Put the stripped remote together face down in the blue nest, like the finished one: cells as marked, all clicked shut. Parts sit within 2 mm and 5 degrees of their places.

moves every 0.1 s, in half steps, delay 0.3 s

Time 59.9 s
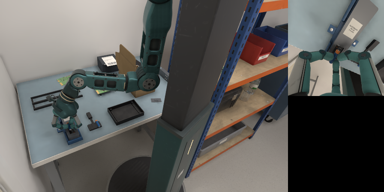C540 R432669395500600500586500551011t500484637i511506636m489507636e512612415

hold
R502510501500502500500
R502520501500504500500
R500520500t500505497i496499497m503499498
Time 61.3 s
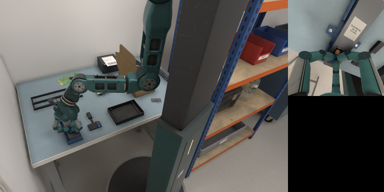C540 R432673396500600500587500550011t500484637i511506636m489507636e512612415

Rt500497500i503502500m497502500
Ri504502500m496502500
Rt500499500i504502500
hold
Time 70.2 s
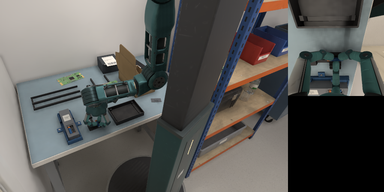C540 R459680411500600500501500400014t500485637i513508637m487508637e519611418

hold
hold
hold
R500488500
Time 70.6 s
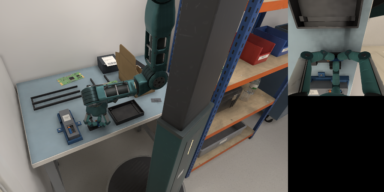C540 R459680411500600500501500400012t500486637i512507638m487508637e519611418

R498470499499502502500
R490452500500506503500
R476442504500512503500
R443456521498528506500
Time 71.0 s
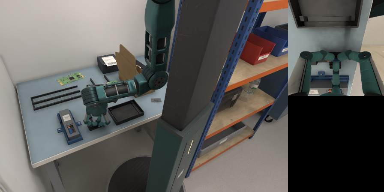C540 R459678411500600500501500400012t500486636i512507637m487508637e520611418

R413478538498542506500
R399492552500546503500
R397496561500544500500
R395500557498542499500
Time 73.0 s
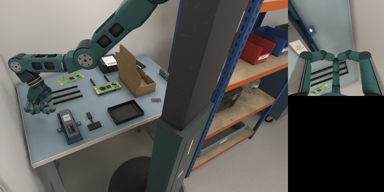C540 R397664410482598502408482534012t500486636i512507637m487508637e456590415

R589504472494570488500
R590498474493570489500
R584494478493568492500
R561496482497560495500
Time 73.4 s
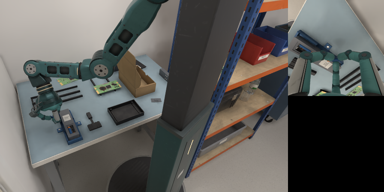C540 R412667403493600502435493576012t500486636i512507637m487508637e471601415

R532502485498550499500
R513508490498536499500
R507514495498522499500
R503512497500510500500
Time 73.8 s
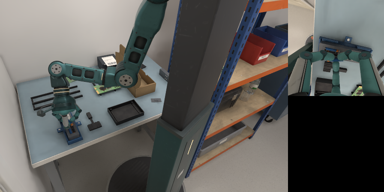C540 R430666398500600500479500598012t500486636i512507637m487508637e492609415

R501506498
hold
R502500501500500500500
hold
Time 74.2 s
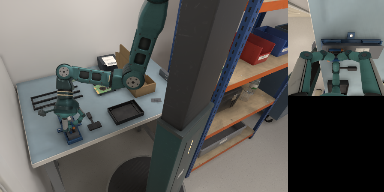C540 R432669396500600500498500600012t500486636i512507637m487508637e498610415

R500500500
hold
hold
R499510502
R496520505
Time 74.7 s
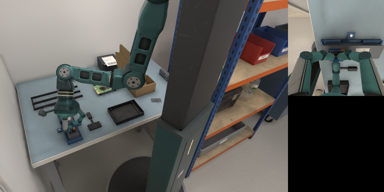C540 R432669396500600500499500600012t500486636i512507637m487508637e498610415

R496522505
R499516502
R500510500
hold
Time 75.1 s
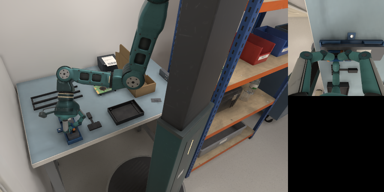C540 R432672397500600500499500600012t500486636i512507637m487508637e498610415

hold
hold
hold
Ri496498497m505497497
Rt500499499i499500498m502499498
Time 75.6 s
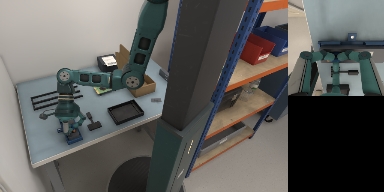C540 R432673397500600500499500600012t500486636i512507637m487508637e497610415

Rt500496500i503502499m499501499
Rt500495500i504502499m498501499
Rt500496501i504502500m497502500
Rm498501500
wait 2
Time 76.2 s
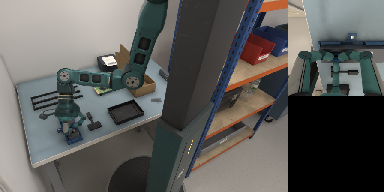C540 R432673397500600500499500600016t500483636i514508636m486508636e497610415

R500496500
R503490503
R509490502
R516496505
R516502505
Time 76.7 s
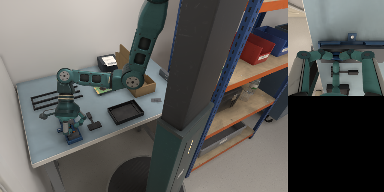C540 R432673397500600500499500600021t500481637i516509636m484509636e498610415

R507506503
R500506500
R498506499
R500506500
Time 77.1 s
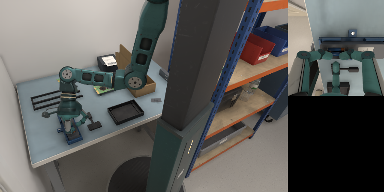C540 R434672398500600500499500600021t500481637i516509636m484509636e500611415

R500510500
R502512501i500500501
R502514501
R502516501
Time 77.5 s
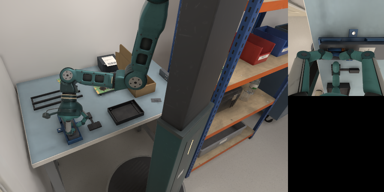C540 R434673398500600500499500600021t500481637i516509636m484509636e500611415

R500516500t500500501
R502514501
Ri501501502
Ri502501503
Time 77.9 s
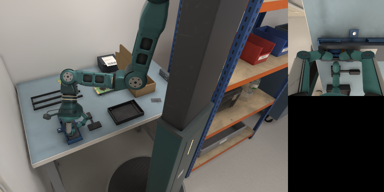C540 R434675398499600500499500600020t500482635i516509635m484509636e500611415

Rt500499503
Ri502501504
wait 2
R504492501t500494503i507504504m497502500
R506470505501502498500t500493503i508505504
R511440522500510500500t500495501i506504501
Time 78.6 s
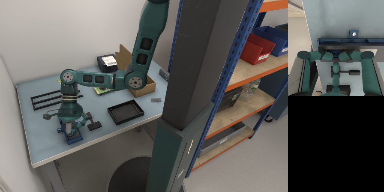C540 R434675397499600499499501600019t500482635i515509635m484509636e500611415

R525420543498520499500t500499499i501500498
R542416559498528499500t500501498i498499497
R555420569501532498500
R557428579501540498500
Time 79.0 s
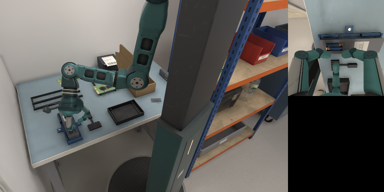C540 R436666401499600500504501600031t500476638i522513639m481511636e502611416

R555438588501546498500
R551454600501552498500
R543468609503556500500
R538474612502560501500
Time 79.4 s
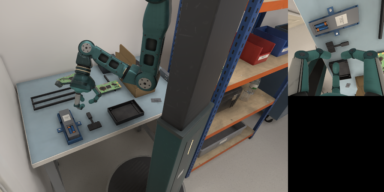C540 R447649417499600499530501595029t500477636i520511636m481511636e512612416

R534470614503562503500
R527460614503564503500
R519450610503564505500
R517440606503564505500
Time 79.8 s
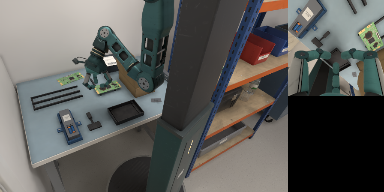C540 R456642440498600499567502574029t500477636i520511636m481511636e515612413

R518432602503564505500
R525426597502564507500
R534426592501564508500
R551434584501564508500
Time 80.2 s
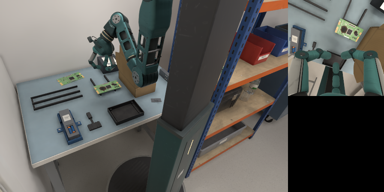C540 R461630463494600502593505535029t500477636i520511636m481511636e509612420

R568444578502564507500
R586462569500560503500
R599480559499554502500
R608504548497546497500
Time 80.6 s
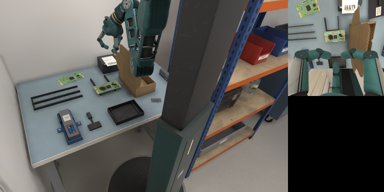C540 R470615483490599506599511487029t500477636i520511636m481511636e506609434

R609526534492538494500
R605550513489530491500
R599566492489526491500
R587576472491526492500
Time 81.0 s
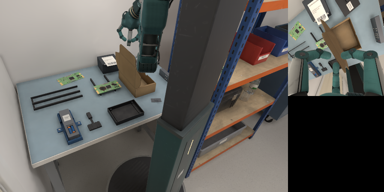C540 R492613495492599508586511451029t500477636i520511636m481511636e511608440

R576582456494526495500
R571586447497528495500
R566588443498530496500
R560590441500534497500
